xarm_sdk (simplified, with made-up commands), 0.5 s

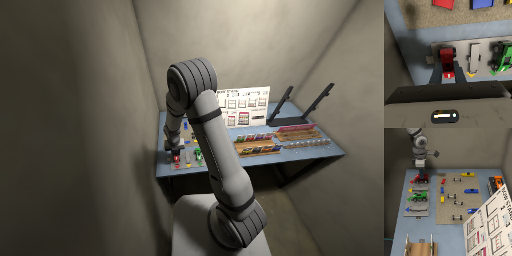R 430 223 860, -1 0 -100, 7 -100 0, 24. Base. Head -3 48. Camera 2 146 1563, 67 -4 -74, -5 -100 0
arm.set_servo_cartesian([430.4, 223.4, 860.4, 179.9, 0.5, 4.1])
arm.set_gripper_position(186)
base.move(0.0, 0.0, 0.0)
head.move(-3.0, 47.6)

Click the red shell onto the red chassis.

arm.set_servo_cartesian([426.1, 223.4, 854.3, 179.8, 0.5, 4.1])
arm.set_gripper_position(101)
base.move(-0.1, 0.0, 0.0)
